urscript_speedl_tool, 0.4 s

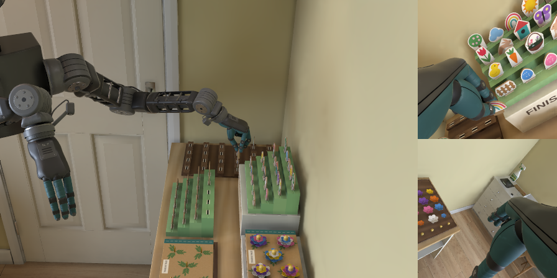R -317 688 860, 0 100 0, 48 0 -88, 96, tips 15 -12 123, 21 106 124, 4 106 125, -13 107 122. L 125 967 1502, 12 99 0, -99 12 2, 0, tips 14 -39 125, 24 -51 126, 7 -54 125, -10 -42 56. Base. Camera 1151, 1 53 85, 100 -1 0

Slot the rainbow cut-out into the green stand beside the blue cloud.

speedl(in_tool([0.000, 0.000, 0.000, 0.00, 0.00, 0.00]), a=5) # right
rq_move(0) # right
set_thumb([0.000, 0.000, 0.000]) # right
set_index([0.000, 0.000, 0.000]) # right
set_middle([0.000, 0.000, 0.000]) # right
set_ring([0.000, 0.000, 0.000]) # right
speedl(in_tool([0.191, 0.145, -0.023, 0.01, -0.01, -0.05]), a=5) # left
rq_move(255) # left
set_thumb([0.000, 0.000, 0.000]) # left
set_index([0.000, 0.000, 0.000]) # left
set_middle([0.000, 0.000, 0.000]) # left
set_ring([0.000, 0.000, 0.000]) # left
set_base([0.000, 0.000, 0.000])
